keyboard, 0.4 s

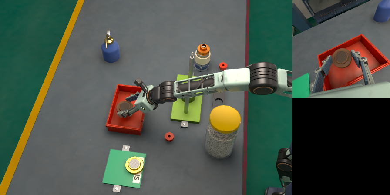R -142 1341 941, -65 71 27, 39 1 92, 73. Camera 1416, -3 80 59, 100 4 0

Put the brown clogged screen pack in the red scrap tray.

> a1 f42 w4 x9
